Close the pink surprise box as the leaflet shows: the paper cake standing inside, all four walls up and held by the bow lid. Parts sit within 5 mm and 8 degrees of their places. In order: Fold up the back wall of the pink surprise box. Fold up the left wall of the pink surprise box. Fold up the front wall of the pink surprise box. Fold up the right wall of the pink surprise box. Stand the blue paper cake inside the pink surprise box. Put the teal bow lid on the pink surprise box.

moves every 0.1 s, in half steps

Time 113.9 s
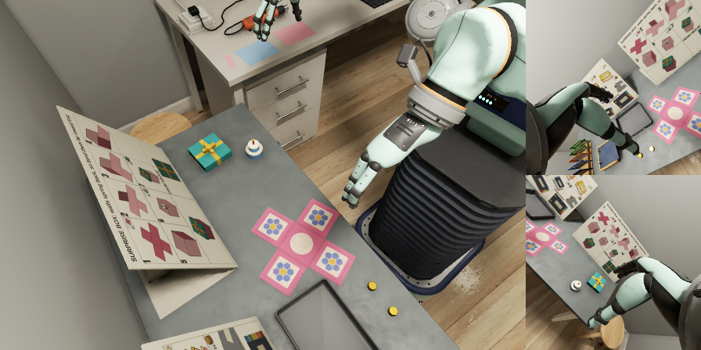C556 R503602411500600500422500438080t513490603i518589604m503589605e576558476 L534602314500600500578500562081t513510603i518411604m503410605e614564286

R504496501 L504496501
B502497502
B506488507
B512477515
B518466521
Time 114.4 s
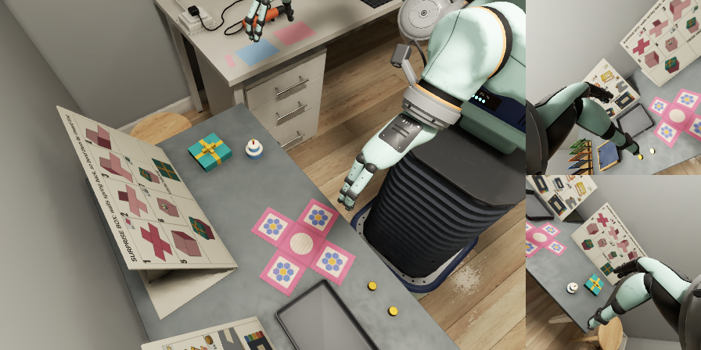C556 R497601409500600500424500435080t513490603i518589604m503589605e568558477 L530601313500600500576500565081t513510603i518411604m503410605e611564288

B523457526
L491500505 B527451530
B529448533
B529448533
B528450532
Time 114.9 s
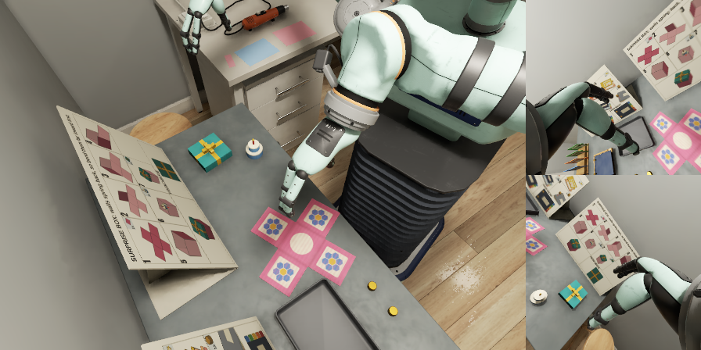C556 R464602404501600500432500427080t513490603i518589604m503589605e530558479 L508602312501600500568500573081t513510603i518411604m503410605e594564296

B526454529
B521461524
B516470519
B510480512
B504492505
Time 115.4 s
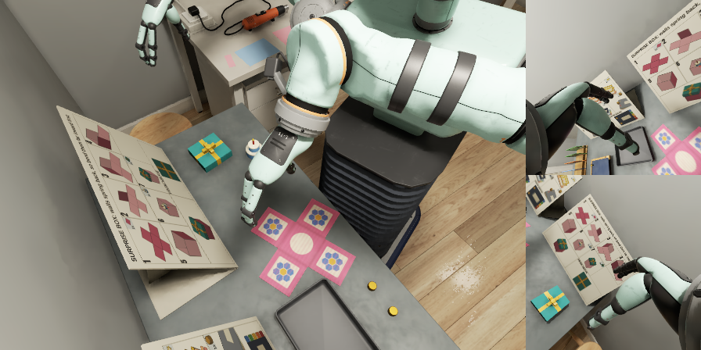C556 R445602398501600500438500422080t513490603i518589604m503589605e503558477 L496602310501600500562499578081t513510603i518411604m503410605e583563300

hold
hold
hold
hold
R494502501
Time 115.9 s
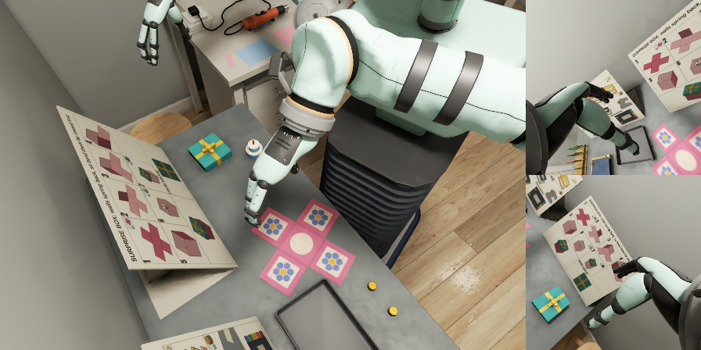C556 R446602398500600500438500422080t513490603i518589604m503589605e502558477 L497602310501600500562500578081t513510603i518411604m503410605e582564300

hold
hold
hold
R504498501 L504498501
Re492494499 L500500500e496500499
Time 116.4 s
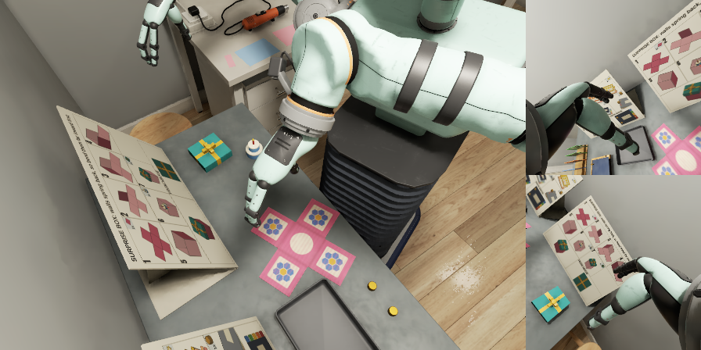C556 R446602398500600500438500422080t513490603i518589604m503589605e502558477 L498602310500600500562500578081t513510603i518411604m503410605e582564300

R500500500e490484499 L500500500e498494500
Re488476500 Le500490500
Re486470502 L506500501e500488500
Re484466502 Le500484502
Re482464500 Le498484502
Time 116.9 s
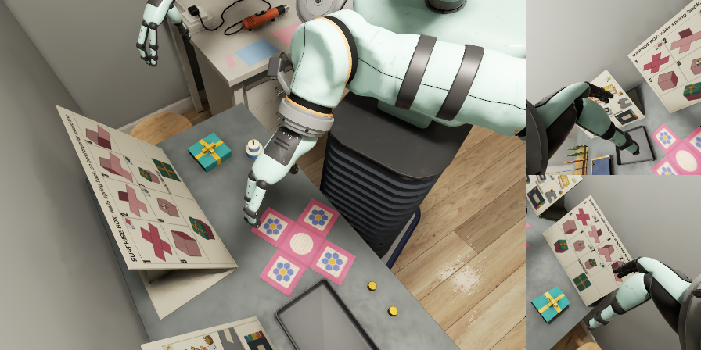C556 R446602398500600500438500422080t513490603i518589604m503589605e500551478 L498602310500600500562500578081t513510603i518411604m503410605e583560301

Re482464500 Le497484504
Re482464500 Le497482504
Re482464500 Le499482504
R504496501e482468500 Le499484504
Re484474500 L504496501e497488504
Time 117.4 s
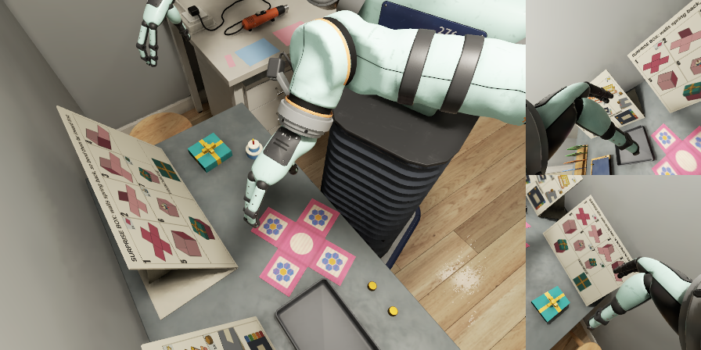C556 R446602398501600500438500422080t513490603i518589604m503589605e496541479 L497602310501600500562500578081t513510603i518411604m503410605e583554302

R504496501e486480498 L504496501e498490502
Re490484499 Le498492502
L504496501
hold
R504494501
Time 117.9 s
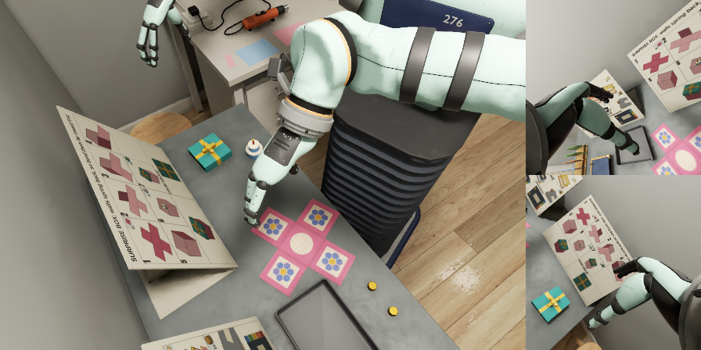C556 R446602398500600500438500422080t513490603i518589604m503589605e494538478 L497602310501600500562500578081t513510603i518411604m503410605e583552302

L502494500
hold
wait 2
Li499500500m500504500
Li498500500m500524497
L504496501i496500500m501545480
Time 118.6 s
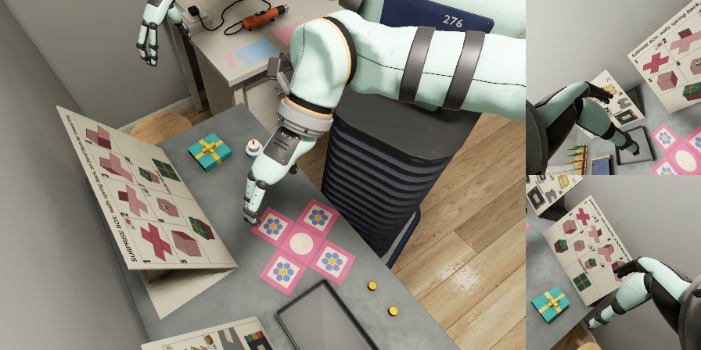C556 R446602398500600500438500422080t513490603i518589604m503589605e494537478 L497602310500600500562500578081t513510603i517411604m503417605e583552302

Li496500500m501546466
Lm501529462
Lm501511478
hold
Lm500500495
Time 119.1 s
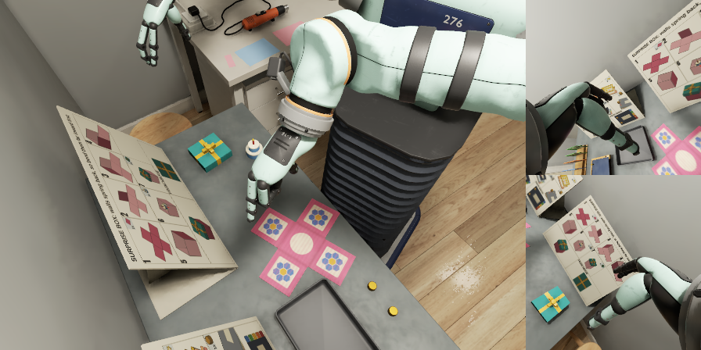C556 R446602398500600500438500422080t513490603i518589604m503589605e494537478 L497602310500600500562500578060t513510603i513412604m505464566e583552302

Lm500500496
Ri499500500m500496500
Ri498500500m500476497
Ri496500500m501455480
Ri496500500m501454466
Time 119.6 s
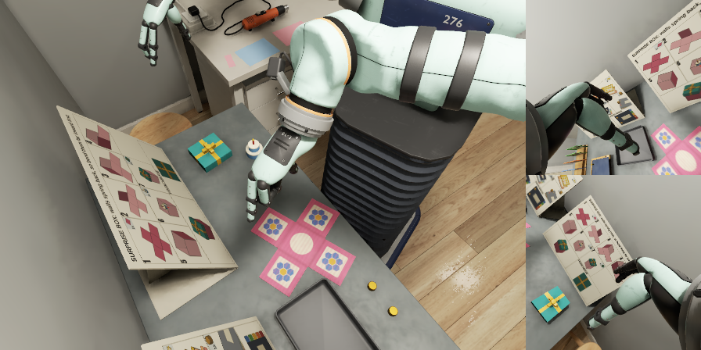C556 R446602398500600500438500422075t513490603i516589604m504565601e494537478 L497602310500600500562500578060t513511603i513412604m505464562e583552302

Rm501471462
hold
hold
Rm500500496
R504498501t500502501i500498501m500500498 L504498501t500498501i500502501
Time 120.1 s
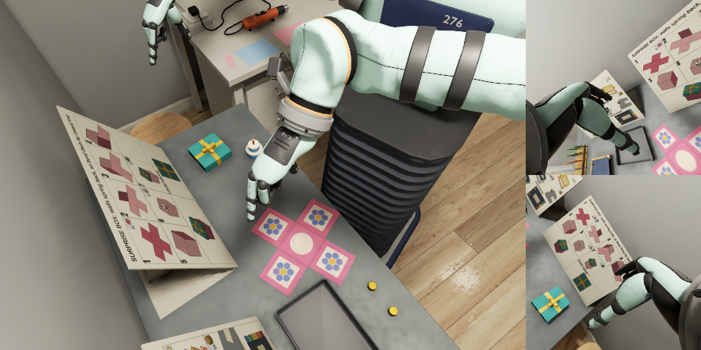C556 R446602398500600500438500422060t513490603i513588604m505537563e494537478 L497602310500600500562500578060t513511603i513412604m505464562e583552302

R514512490500492500500t500504501i500495501 L502508500t500493501i500507499
R526528475498482500500t500504501 L502522498t500490498i500512494
R533540464498474500500t500505501i500495499 L502536498502498498500t500488494i500512490
R540550457498468500500i500495496 L500544498i500511488
R543556453496466499500t500503500i500495494 L500550498i500510491
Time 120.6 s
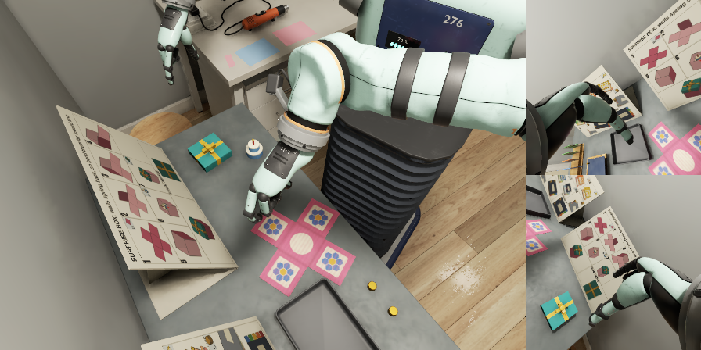C556 R453612390501600499453500412051t513495604i513580604m505537562e486544477 L497610309501600501562498579035t516493603i513428596m505464562e581556301

R545556454496466499500t500503500i500496494 L502554498502500500500t497502492i500505495
R547554454496464499500t500502499i500496494 L502556498502498498500i500502499
R547554454496464499500t500502497i500496494 L500556498502498498500t499501488i500503500
R545554454496464499500t500504494i500496494 L500556498t499494492
R543556453498464500500t500504494i500496495 L500556498502498500500t499499500
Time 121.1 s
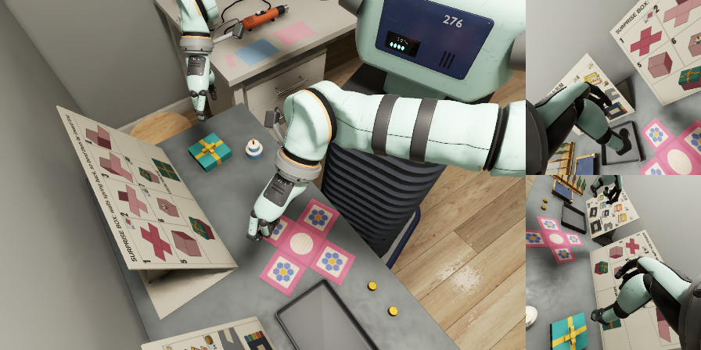C556 R464628376502600496486497401042t513500603i513572594m505537562e468568472 L496626309503600503561496579030t513492594i513436591m505464562e579565300

R543556451498464502500t500504494i500495497 L500556498502498498500t500492500i501508498m500500498
R545554452496462501500t500504494i500495499 L503556496502498498500t500498498i500499500m500499500
R545554454496462499500t500504494i500496500 L502556498t500499496i500498500m500500501
R547554454496464499500t499504495i500495500 L502554498502498500500t500501497m500500501
R547556454496464499500t499504496i500495500 L502554498t500498499i500499500
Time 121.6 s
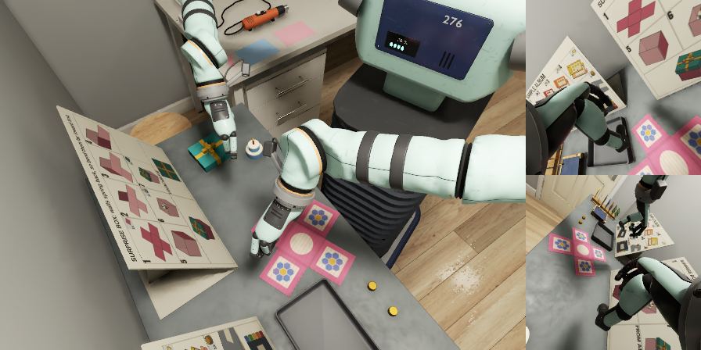C556 R476645363504600495522494403031t513507593i513565592m505537562e460596459 L496643308504600505559494580026t513488591i514436591m505463563e576576300

R545554454498464500500t500505497i500495500 L500556498502500498500t501492498i501507498m500500498
R543554453498464500500t501505498i501495500 L501556496502498498500t500499500i500500501m500500499
R543556453496464499500t501504499i501495500 L500556498t500498500i500502500
R545556454496466501500t501505500i501495500 L500556498502498500500t500502501i499496501m500500501
R545554454496468501500t500504500i500495500 L500554498
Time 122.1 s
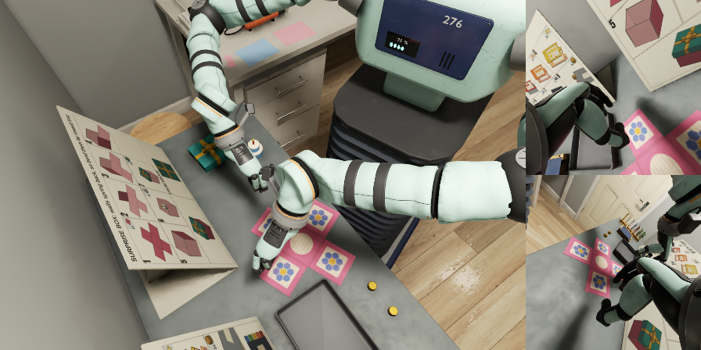C556 R487662349506600494555492417021t513513590i514557592m505537562e461615441 L495660307505600507558491581021t513484590i514438591m505463562e574587301

R540554457496466499500t500504500i500495500 L501552496502500500500e490534515
R538554461498466500500t500504500i500495500 L499550496502498498500
R528554474498468502500t501505500i501495500 L499544494
R514554488496470501500t501505500i501495500 L497540492
R507544495496478501500t501505500i501495500 L495532489502500500500
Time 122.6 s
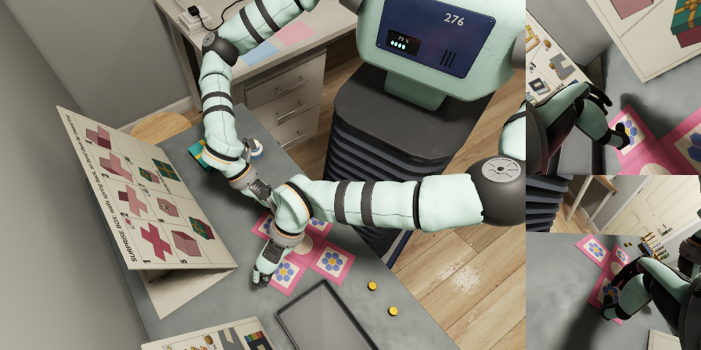C556 R495678340509599494578490439010t514520591i515551592m505536562e468626426 L494674305507599509557489581023t513485591i513436591m505463562e571596305

R504534499498486502500t500505500 L495526491502498500500
R502524500500494500500t500504500 L497518494
R502516502t500504500 L501508494
R502514502t500503501 L502504498500500500500
R502514500t501503501 L500502498
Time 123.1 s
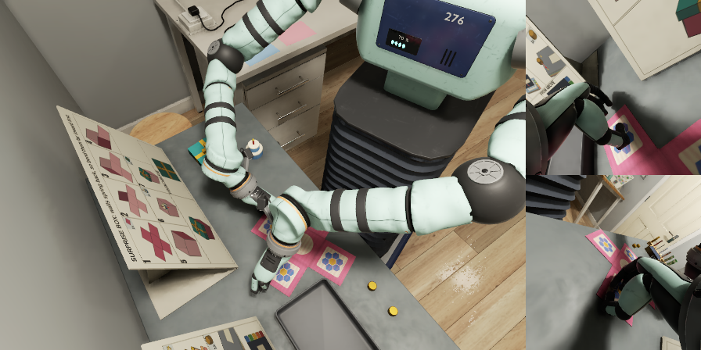C556 R495683340509599494582489444003t514526589i516547591m505536562e470629424 L493679304507599510556488582023t513485591i513436591m505463562e570601308

Rt501503502
hold
Rt500503502
hold
Rt500502502
R504512501t501500501i500499500
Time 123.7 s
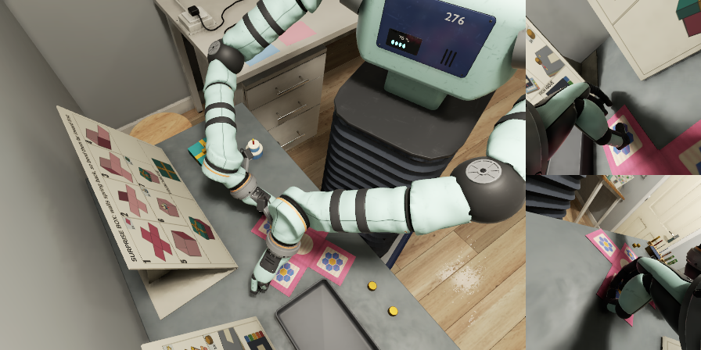C556 R495684340509599494582489444000t514531588i516547591m505536562e470629424 L493679304507599510556488582023t513485591i513436591m505463562e570601308

Rt501506498i501492496m500500498 L502496498
Rt502513494i502487492m500500497 L502494498
Rt503515493i503486491
Rt502512496i502489495m500500497
Rt502510496i502491495
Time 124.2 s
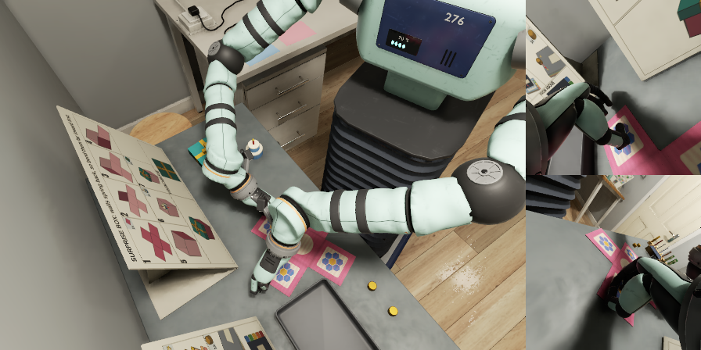C556 R495684339509599494582489444000t515534587i517543588m505536559e470629424 L493679303507599510556488582023t513485591i513436591m505463562e570601308

Rt502509497i502492496m500500497
R502510502t502505499i501496498 L504504501
R502512502t501503500i500498499m500500497 L504514501
R502514502t501502501i500499500 L502520498
R504514503t500500502i499500501m500500498 L502516498
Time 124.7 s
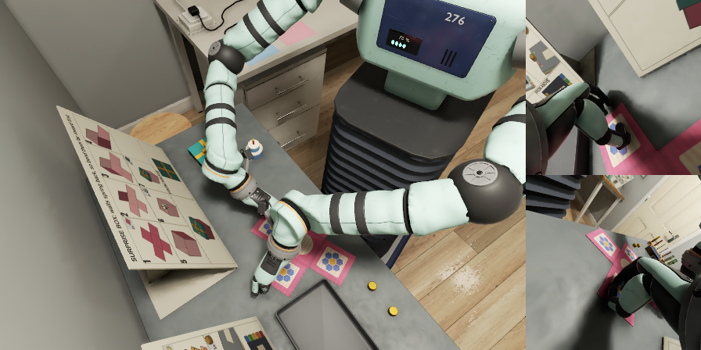C556 R495684339509599494582489444000t514534587i516543588m505537555e470629424 L493682303507599510556488582023t513485591i513436591m505463562e570603309

Rt501499502m500501498 L502510500t501495500i501505500
Ri500501502m500501499 L503504505t501490499i501510500
Rt501498503m500501500 L505500507t501489500i501511501
Rm500500502 L505500505t501491500i501505501
Ri499502502 L505500507t500498500i500501499
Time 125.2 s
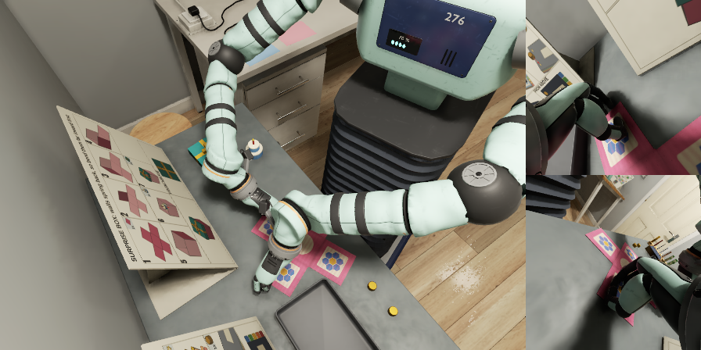C556 R495684339509599494582489444000t515534587i517543588m505537554e470629424 L493683304507599510556488582009t515474591i514442592m505463562e570604309

Rm500499502 Lt499507500i500502499m500500499
Rm500500502 L503500505m500500498
Rt500497503m500500502 L504494503m500500497
L504486503t500503499
L504482503502500498500m500500498
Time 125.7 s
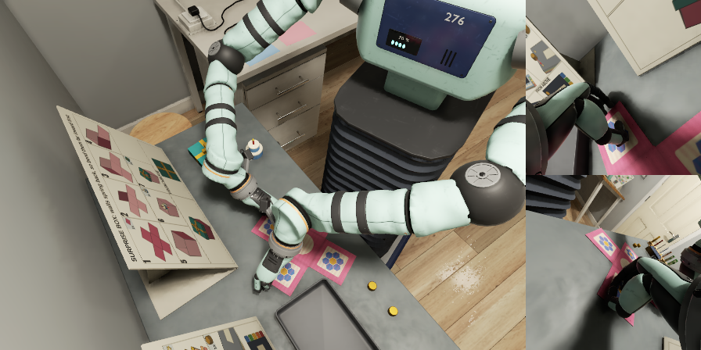C556 R495684339509599494582489444000t514534587i516543588m505537557e470629424 L494681304507599510556488582018t514482590i514440592m505463559e571603308

Rm500500501 L503478505504500499500
L503470505506500497500
Ri499502503 L505466509509500495500
L509462511509500493500
L512460516511500493500e501470490
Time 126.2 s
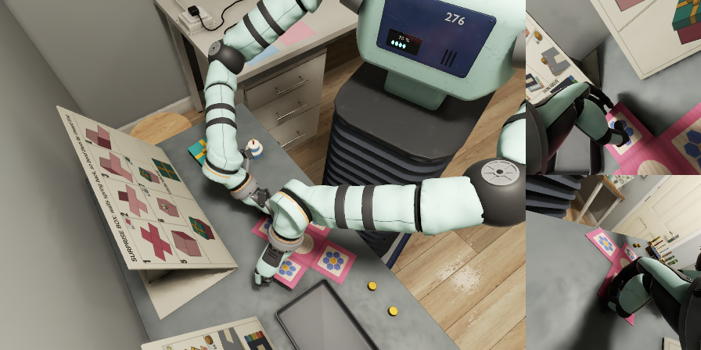C556 R496684339509599494582489444000t514534587i516543588m505537558e470629424 L495673307511598517555480581017t514482590i514441592m505463559e572598305

L515460522511500493500
L519468525509500493500
L523484527
L528492532t500499501
L535496539t500499500
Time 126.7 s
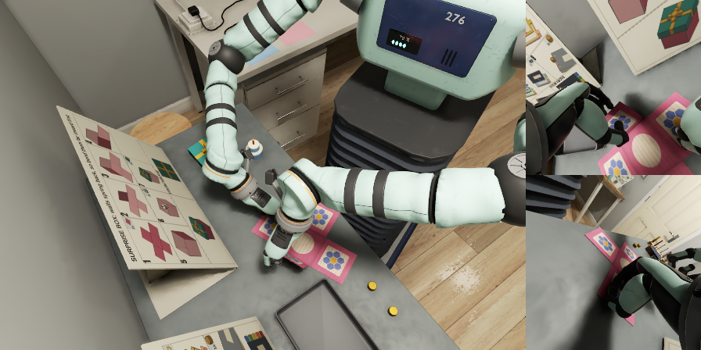C556 R496684339509599494582489444000t514534587i516543588m505537558e470629424 L501665314513597521555475580015t514482590i515446588m505463559e574590302

L543502542
L551510541t500499500i499498504
L551512539t500499500i500500501
L545520538t500499500
L538530535t500499500i500502500
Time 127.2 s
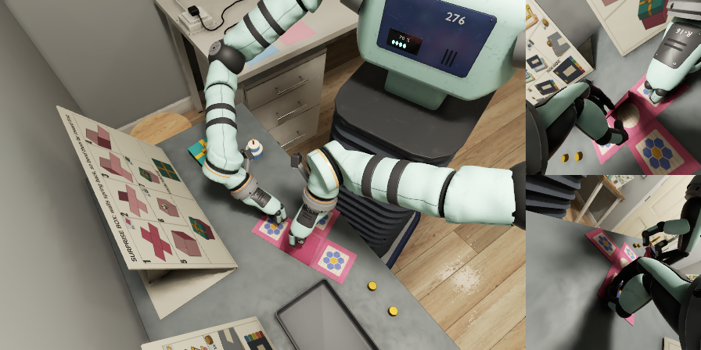C556 R496684339509599494582489444000t514534587i516543588m505537558e470629424 L514670325514597521554475580013t514480590i515445591m505463559e578589299

L528542532498500500500t500499500
L517542524496500501500t500499500
L512538516495500503500t500499500i500501500
L507526509495500505500t500499500i500501500
L504512503t500499500
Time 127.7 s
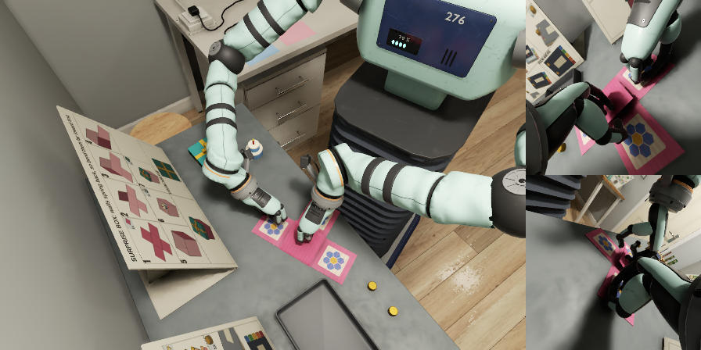C556 R496684339509599494582489444000t514534587i516543588m505537558e470629424 L518680330511598517555479581011t514479590i515447591m505463559e577596300

Lt500499500i500501500
Lt500499500i500501500
Li500502500
Lt500499500
hold
Lt500499500i500501500
Lt500499500i500501500
hold
Lt500499500i500502500
hold
L498488498500500498500t500499500
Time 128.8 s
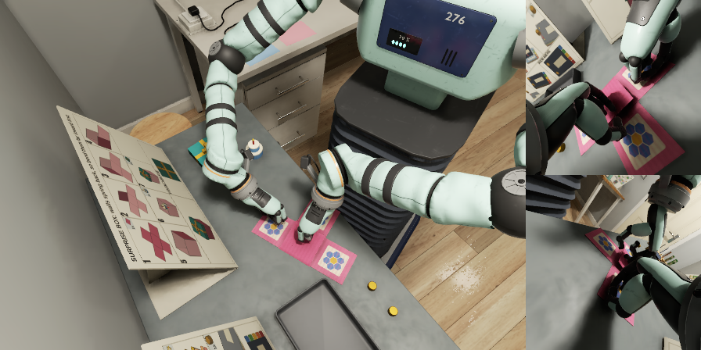C556 R496684339509599494582489444000t514534587i516543588m505537558e470629424 L517680330511598517555479581006t514475590i515450591m505463558e577597300

L497470494503498496500t500499500
L491458481505498497500t501498500
L482450467504498499500
L473454458t501497500i500498500m500500502
L470466452500500500500t500498500
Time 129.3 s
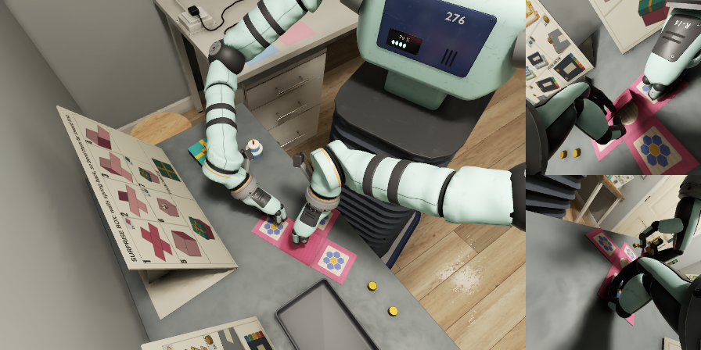C556 R496684339509599494582489444000t514534587i516543588m505537558e470629424 L514670325513597520553476581004t515474590i515451591m505463558e578590298

L471482450498500502500
L471498450495500503500m500500502
L477504461495500503500
L489502480m500500502
L497490492e496490499
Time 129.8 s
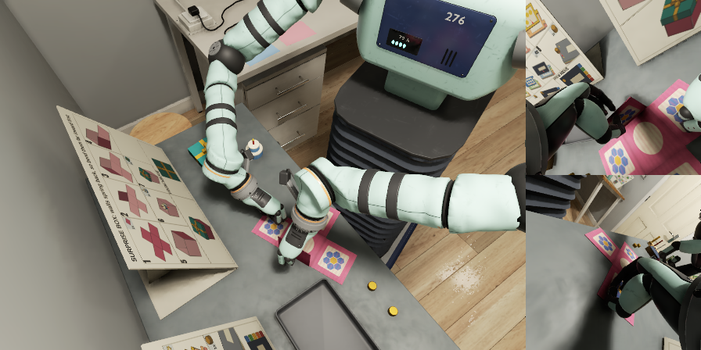C556 R496684339509599494582489444000t514534587i516543588m505537558e470629424 L506668313512598518554479582003t515472590i515449591m505464562e578590299

L501470496
L503462505498500502500
L512464518494500503500
L525478538489500507500t500496500i500504500
L540496564487500508500t500499500i500501500m500500499
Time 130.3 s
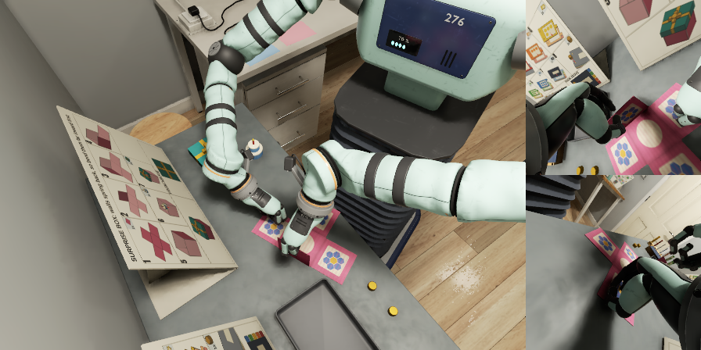C556 R496684339509599494582489444000t514534587i516543588m505537558e470629424 L508660315509599514554483582003t515472590i515449591m505464562e579583298

R504504499502500502500 L548512579487500508500t500499500i500501500m500500501
R511486495503500505500 L547522585485500508500i500501500m500499500
R524468485503500506500m500500501 L541536582485500508500t500499499m500500499
R542454471505500509500t500500502i499503501m500499504 L528554578487500508500t500500501i500501500m499500500
R560458458505500509500 L517562565487500508500t500499499i500501499m500500499e459566547
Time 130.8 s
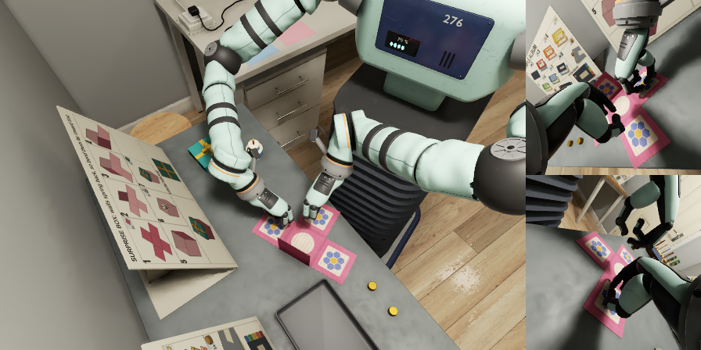C556 R500679336504600497583495444000t514531590i516545591m505537559e469626419 L519669338499600499555501584000t515470590i515451591m505463562e569588306

R574468447505500509500 L510560544487500508500t500499500i500502500m500500501e485586534
R584480443507500509500t500495500i499506500m500500502 L507548523491500507500i500501500e506582519
R592492444507498509500t500489501i499511500m500501501 L505526509495500503500i500501500m500500499e511554506
R592500448505498509500t499485501i498515500 L504510503498500502500i500501500m500500501e508528501
R589504452503500508500t499488500 L502502500t500499500m500500499
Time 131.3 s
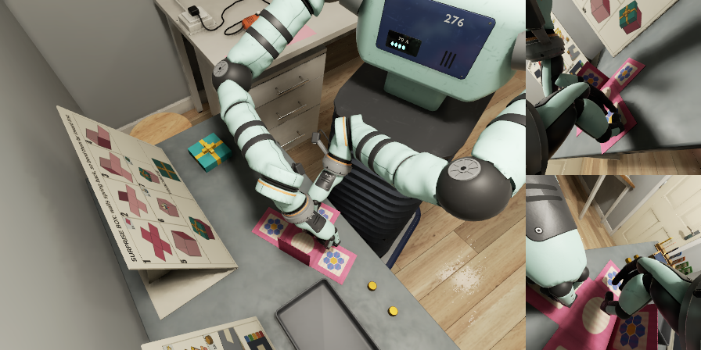C556 R523675320496600503583505445011t514523591i514557592m505537562e477624397 L521680344494599491555510583000t515469590i515453591m505463561e568604311

R578510460503500508500t499492500i499507500 Li500501500m500500499
R561518470503500506500t500496499 Lm500500501
R539516479503500505500 Li500501500m500500501
R519510491 Li500500501
R508504497498500502500
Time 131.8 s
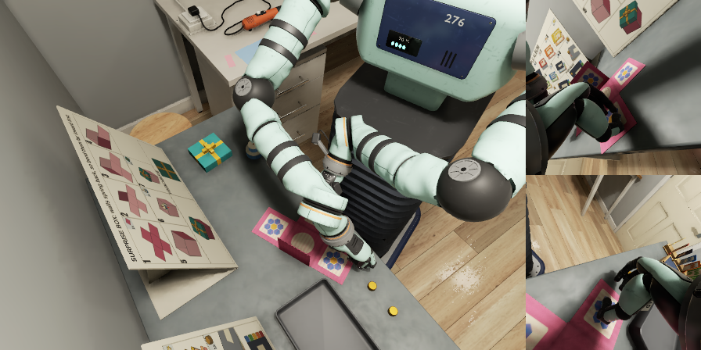C556 R537679313491599507583512446022t514515590i513564592m505537562e488624385 L521680344494599491555511583000t515468590i516453592m505464562e568604311

hold
Li500500499
R500496502500500500500 Li500500499
hold
R502498500
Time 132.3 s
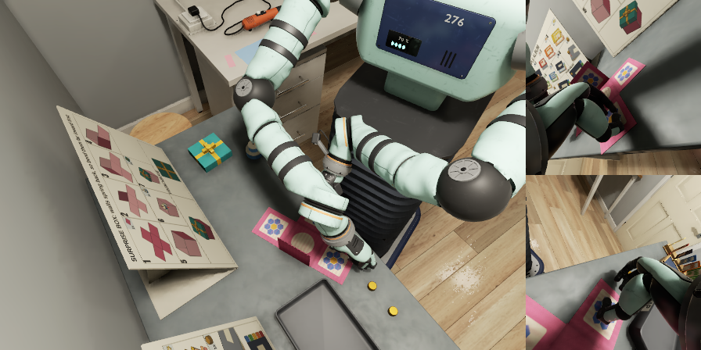C556 R537679312490599507583512445022t514515590i513564592m505537562e488624385 L521680344494599491555510583000t515468590i516453591m505464562e568604311

hold
hold
L501498504
hold
hold
hold
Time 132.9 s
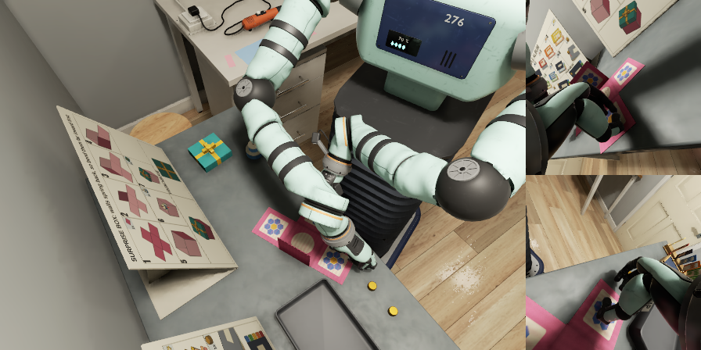C556 R537679312490599507583512445022t514515590i513564592m505537562e489624385 L521680345494599491555510583000t515468590i516453591m505464562e568605311

R500508502 L500506500e506514499
R499516504 L500516500e512528500
R499516504 L502524502e518540500
R500512502t500502500i500497500 L502524502e522544503
R499504504t501508500i501491500 L502518500t500501501e516530502
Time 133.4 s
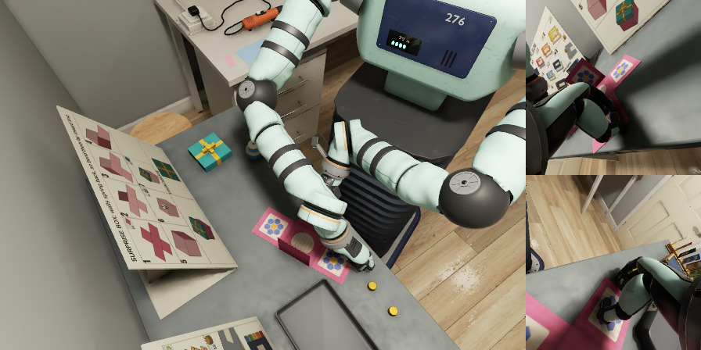C556 R537683313490599506583512445021t514516590i514562591m505537562e490626385 L520684345494599491554511583000t515467588i516453590m505464562e572612311

R495502505t501511500i501488500 Lt500501502i500501501m500500499
R492502503t501510500i501492500 Lm500500498
R492502503t500504500i500499499
R492502503502500502500t499494500i500498499m500500499 L502516500m500500498
Rm500500498
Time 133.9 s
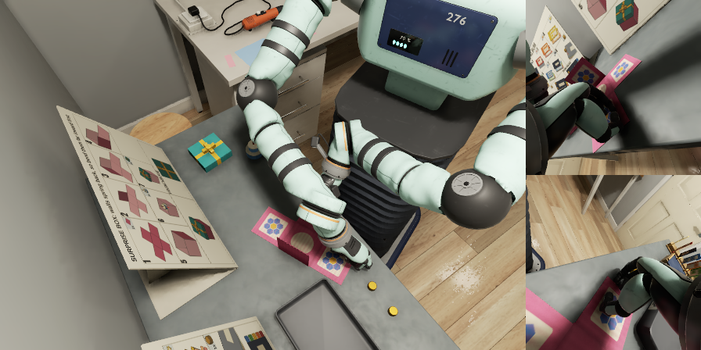C556 R536683313490599507583512445013t514523591i514559592m505537562e489626386 L520684345494599491555511583000t515467587i516453590m505464560e572613311

R495496503m500500497
R495490503
R496484501m500500498
R496480501502500502500
R494474503503500505500
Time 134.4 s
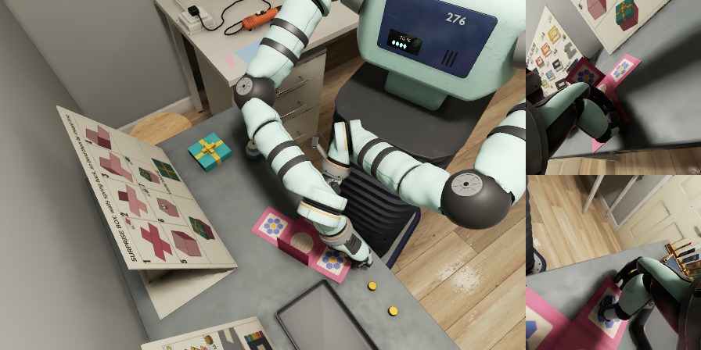C556 R536680313489599508583514446017t514518591i514560592m505537559e488624385 L520684345494599491555511583000t515467587i516454590m505464559e572613311

R491466505505500507500
R489462507505500509500
R485462510507500511500
R478462513507500511500
R474464517507500509500
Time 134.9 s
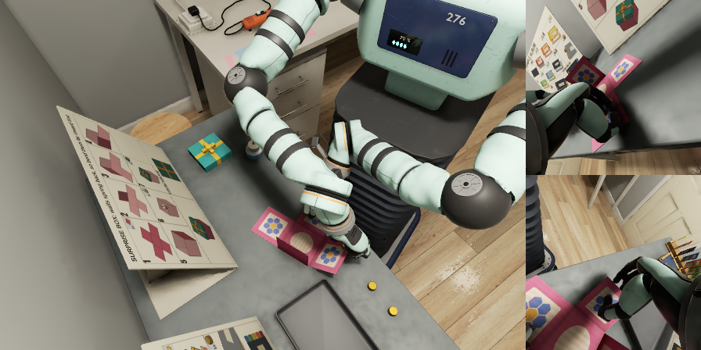C556 R532669316480597513581524447017t514518591i514559592m505537559e484617383 L520684345494599491555511583000t515467587i516454590m505464559e572613311

R469476518505500507500
R463488517t500501500
R455492520i500497500
R451488522
R445494521t500501500i500498500
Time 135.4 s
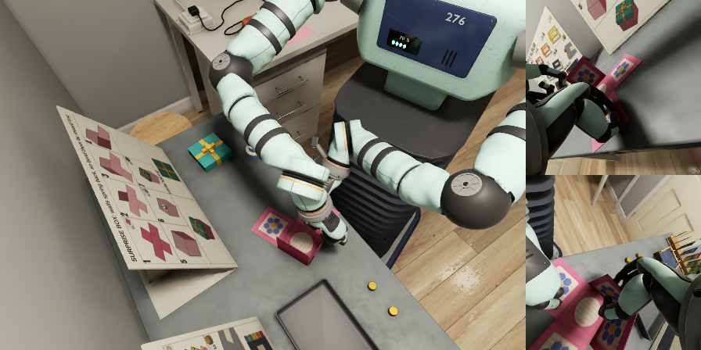C556 R520666321478597514581526447014t514519591i514555591m505537559e477613389 L520684345494599491555511583000t514467587i516454590m505464559e572613311

R441504518t500502500i500498500
R441516516
R447528519i500498499
R459536519500500498500t500501499
R469542518499500496500i500498500
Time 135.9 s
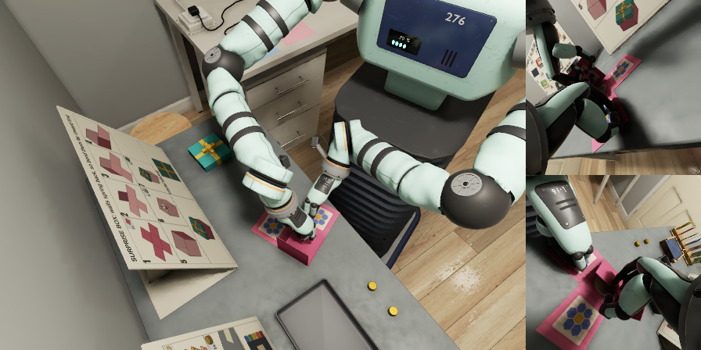C556 R506674327479597514581525447011t514522590i515553591m505537559e472616398 L520684345494599491555511583000t514467587i516454590m505464559e572613311

R480540513497500495500t500501499
R489532507497500495500
R496518501497500495500i500499500
Rt500501501i500499500
R500498500
Ri500499500
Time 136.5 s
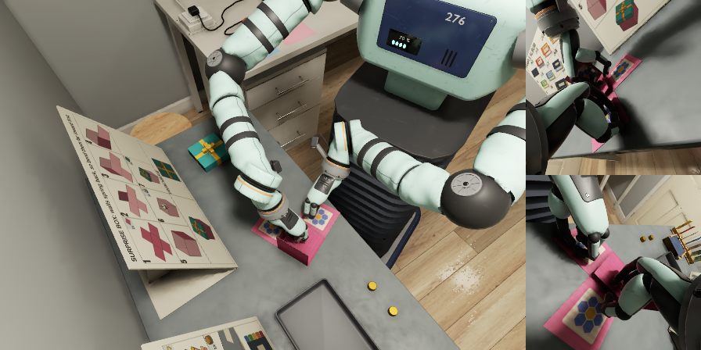C556 R504680328483598511582521446008t514523590i515551591m505537559e472621402 L520684345494599491555511583000t514467587i516454590m505464559e572613311

Rt500501500i500498500
hold
Rt501502500
R500496500
hold
Rt500501499
Rt500501499
Rt500502500i500501500m500500504
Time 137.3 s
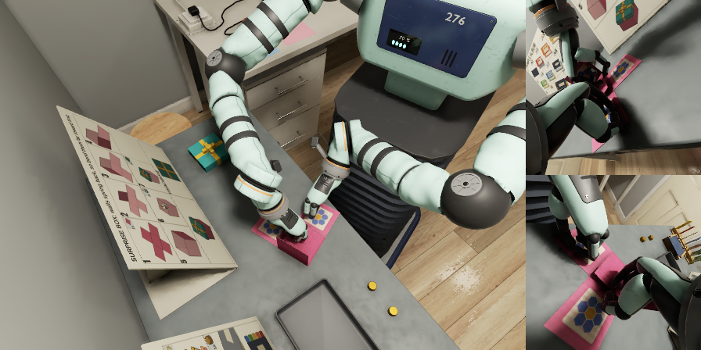C556 R504679328483598511582521446005t515526590i515550591m505537558e472620402 L520684345494599491555511583000t514467587i516454590m505464559e572613311

Rt500501500i500499500
Rm500500501
R502488498502502502500t500502500i500501500m500500501
R507470495503502505500
R516458488503502505500
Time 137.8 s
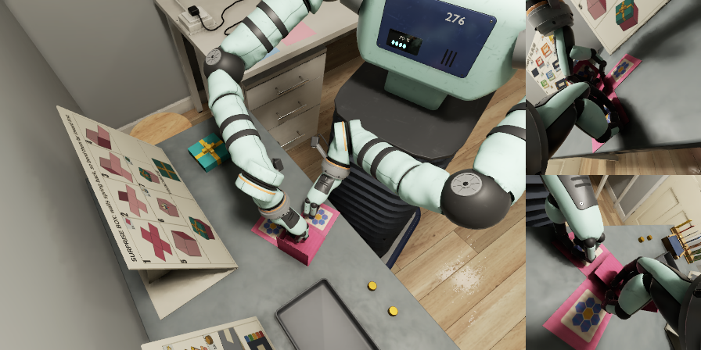C556 R504676328481597513581523446003t515528590i515550591m505536562e471618401 L520684345494599491555511583000t514467587i516454590m505464559e572613311

R531450478
R542454471502500502500
R549466468500500500500
R549482468498500498500
R547496468497500495500
